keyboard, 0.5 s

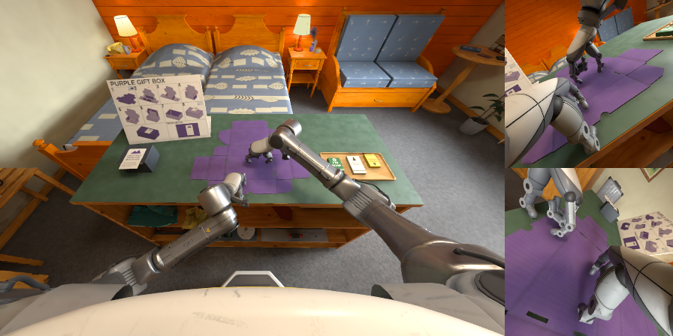R 26 614 506, 1 99 15, -100 0 7, 42, tips 12 11 131, 16 91 132, 7 47 80, -10 44 71. L -39 624 357, 22 97 13, -13 16 -98, 24, tips 15 -23 121, 17 -79 123, 7 -47 80, -11 -43 71. Base. Head 0 52. Camera 630, 0 79 61, 100 0 0

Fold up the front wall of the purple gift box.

R> z6 L> r1 w11 x1
